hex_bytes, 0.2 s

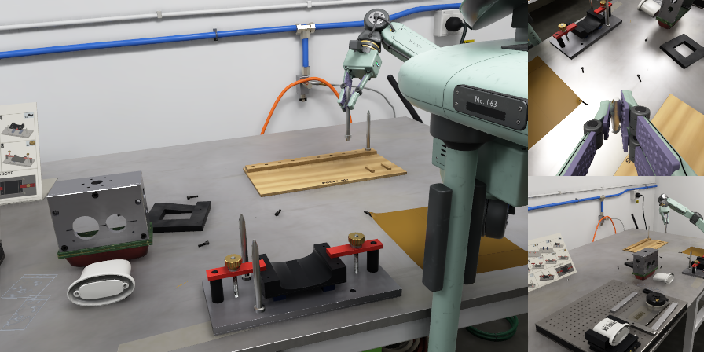R 202 264 1222, -41 71 -57, -81 -1 58, 11. Base. Camera 516, -2 35 94, 100 6 0

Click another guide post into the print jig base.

9E67039D49E7815616FFF800800800
